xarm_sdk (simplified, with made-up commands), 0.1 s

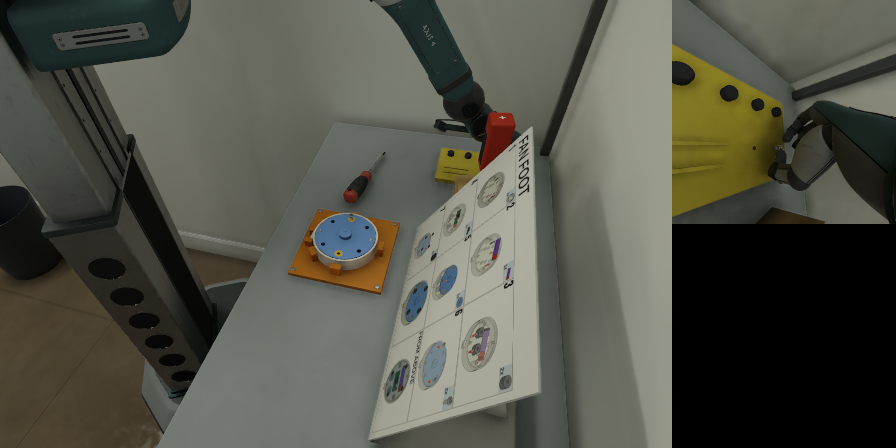R 738 -58 16, 12 -33 -94, 94 35 0, 8, tips 17 31 106, 18 63 108, 7 43 74. Base. Camera 248 -704 632, 11 69 -71, 98 -21 -5
arm.set_servo_cartesian([738.4, -58.4, 16.3, 179.9, 20.5, 110.3])
arm.set_gripper_position(67)
arm.move_thumb(17.5, 30.6, 106.0)
arm.move_index(17.8, 63.2, 107.8)
arm.move_middle(6.6, 43.2, 73.6)
base.move(0.0, 0.0, 0.0)

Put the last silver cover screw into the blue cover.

arm.set_servo_cartesian([738.7, -58.3, 11.7, 179.8, 20.5, 110.3])
arm.set_gripper_position(66)
arm.move_thumb(17.5, 30.7, 105.9)
arm.move_index(17.5, 63.4, 107.8)
arm.move_middle(6.6, 43.3, 73.8)
